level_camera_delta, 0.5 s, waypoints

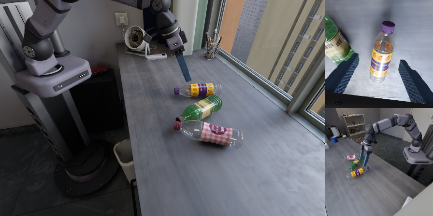R 100 332 631, 40 92 3, -9 1 100, 82. Camera 1219, 1 64 77, 100 -1 0

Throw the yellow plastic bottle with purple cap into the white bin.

R520496507501501496500
